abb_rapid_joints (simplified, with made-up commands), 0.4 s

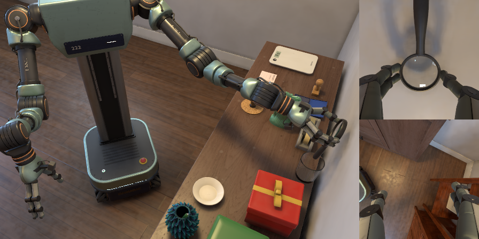R joints 38 6 88 15 -105 26, 644 -241 92, 33 14 -93, 88 -40 26, 126, tips 0 -75 146, 12 74 147, -12 74 147. L joints 55 26 48 -30 -38 -46, 787 640 258, 70 68 -20, -70 72 1, 77, tips 0 50 146, 12 -44 147, -12 -45 147. Torso joints 638. Camera 1225 7 964, -65 20 -73, 30 95 0
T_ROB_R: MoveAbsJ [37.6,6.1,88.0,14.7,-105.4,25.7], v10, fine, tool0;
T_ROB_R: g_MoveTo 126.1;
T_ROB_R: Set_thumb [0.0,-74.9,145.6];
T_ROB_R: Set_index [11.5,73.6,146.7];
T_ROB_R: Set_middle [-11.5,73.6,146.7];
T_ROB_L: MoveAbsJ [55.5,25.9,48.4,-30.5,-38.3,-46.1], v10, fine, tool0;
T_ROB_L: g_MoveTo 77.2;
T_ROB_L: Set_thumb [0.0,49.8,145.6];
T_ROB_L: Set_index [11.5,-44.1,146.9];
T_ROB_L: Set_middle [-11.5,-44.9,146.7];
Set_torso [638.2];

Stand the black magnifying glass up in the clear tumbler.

T_ROB_L: MoveAbsJ [54.3,25.8,48.5,-31.3,-37.3,-45.7], v30, fine, tool0;
T_ROB_L: g_MoveTo 61.9;
T_ROB_L: Set_thumb [0.0,35.8,145.6];
T_ROB_L: Set_index [11.5,-32.3,146.0];
T_ROB_L: Set_middle [-11.5,-35.6,146.4];
